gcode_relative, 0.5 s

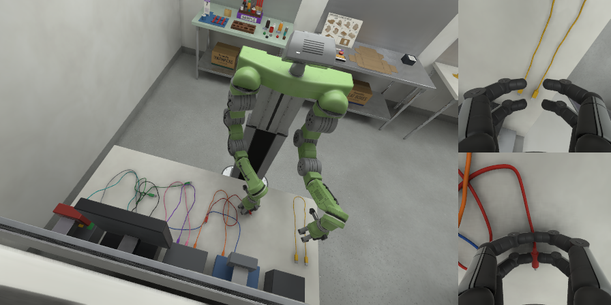R 426 -7 6, 1 2 -100, -64 76 0, 0, tips 18 -6 129, 18 4 130, -18 11 129, -18 -10 129. L 522 294 119, 5 2 -100, -42 91 0, 22, tips 19 19 131, 18 -19 131, -18 -19 131, -18 19 131. Base. Camera 892 -160 1124, -59 -3 -81, -23 96 14

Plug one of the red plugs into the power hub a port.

T1 G91 G1 X13.2 Y14.5 Z73.7 A6.5 B-8.1 C-30.4 S0.0
T1 M100 (index) 0.0 -0.2 -1.8
T2 G91 G1 X-0.2 Y0.0 Z0.3 A0.0 B0.0 C0.0 S22.4
